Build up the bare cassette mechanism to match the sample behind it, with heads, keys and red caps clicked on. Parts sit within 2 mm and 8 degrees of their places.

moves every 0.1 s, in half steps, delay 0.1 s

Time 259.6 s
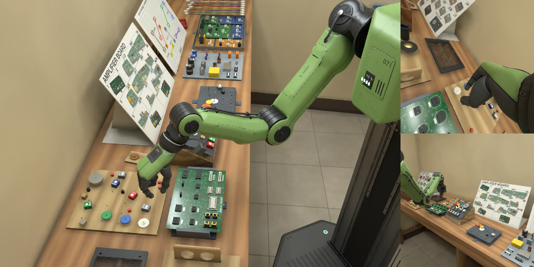C539 R463691424500600500411500454009t515529625i516563625m506544574r490540566e545670464

hold
hold
hold
R485498496
R471498491500502500500
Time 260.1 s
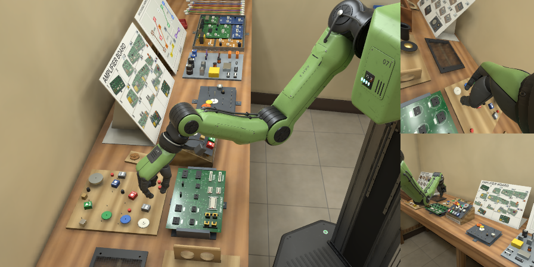C539 R463691424500600500411500454009t515529625i516563625m506544574r490540566e545670464

R459512487500504500500
R457534489
R464554491500502500500
R474566494
R485566496498502501500
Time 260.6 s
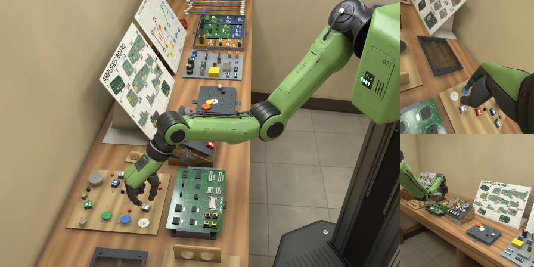C539 R454696421500600500410500456009t515529625i516563625m506544574r490540566e539664463

R489554498
R494540499
R497526500500500500500
R500514500
hold
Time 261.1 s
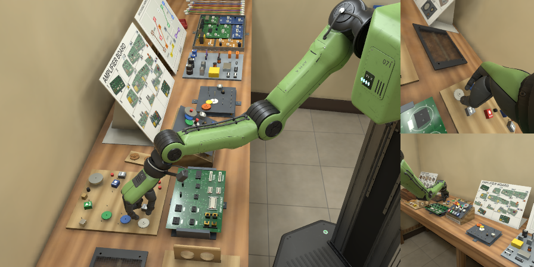C539 R451710421500600500410500457009t515529625i516563625m506544574r490540566e539663463

hold
R501508494500498500500
R502514489
R502516489500498500500
R501512494
